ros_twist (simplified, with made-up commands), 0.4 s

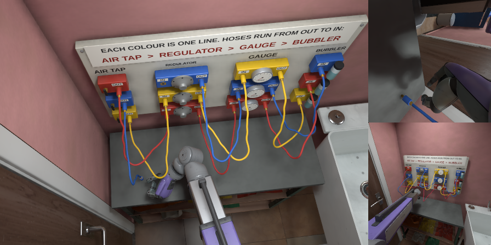R 610 193 67, 36 75 -56, -92 21 -32, 9, tips 15 28 122, 15 67 123, 6 37 87, -8 31 78, -18 32 71. Base. Camera 327 128 1277, 38 -9 -92, -24 -97 0

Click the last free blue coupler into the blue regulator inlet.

twist: {linear: {x: 0.056, y: 0.003, z: -0.027}, angular: {x: 0.04, y: 0.10, z: -0.08}}
gripper: {position: 0.009}
thumb: {thumb_x: 0.000, thumb_y: 0.000, thumb_z: 0.000}
index: {index_x: 0.000, index_y: 0.000, index_z: 0.000}
middle: {middle_x: 0.000, middle_y: 0.000, middle_z: 0.000}
ring: {ring_x: 0.000, ring_y: 0.000, ring_z: 0.000}
little: {little_x: 0.000, little_y: 0.000, little_z: 0.000}
cmd_vel: {linear: {x: 0.000, y: 0.000}, angular: {z: 0.000}}
